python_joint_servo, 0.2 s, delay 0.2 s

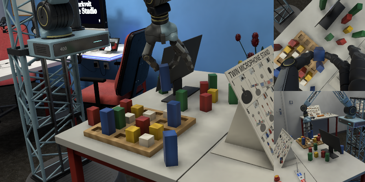R joints 2 35 -1 102 18 55 -60, 680 35 1023, -17 26 -95, 72 69 6, 29, tips 0 -28 175, 30 99 175, 0 24 177, -30 95 177. Torso joints 569. Camera 1394 -863 1302, -66 68 -31, 73 67 -7
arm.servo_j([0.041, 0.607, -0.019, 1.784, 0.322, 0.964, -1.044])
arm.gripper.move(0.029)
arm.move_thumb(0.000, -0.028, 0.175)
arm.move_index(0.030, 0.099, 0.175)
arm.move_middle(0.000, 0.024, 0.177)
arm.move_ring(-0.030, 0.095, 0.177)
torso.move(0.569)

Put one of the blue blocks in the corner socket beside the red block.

arm.servo_j([0.102, 0.535, -0.045, 2.036, 0.499, 0.755, -1.004])
arm.gripper.move(0.015)
arm.move_thumb(0.000, -0.006, 0.167)
arm.move_index(0.030, 0.098, 0.175)
arm.move_middle(0.000, -0.010, 0.162)
arm.move_ring(-0.030, 0.094, 0.177)
